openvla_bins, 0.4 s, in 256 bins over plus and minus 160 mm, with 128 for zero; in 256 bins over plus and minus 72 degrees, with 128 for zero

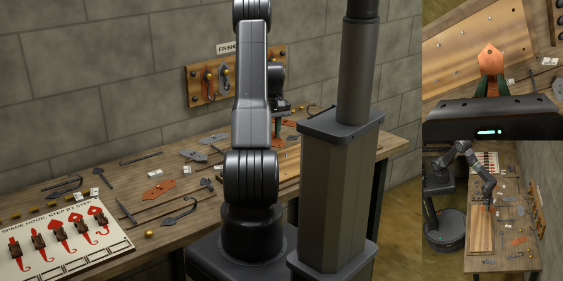R 219 -21 1553, 5 90 43, -97 14 -19, 20. Base. Camera 1572, -5 -90 -43

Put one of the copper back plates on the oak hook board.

213 135 133 127 103 116 0 128 128 128
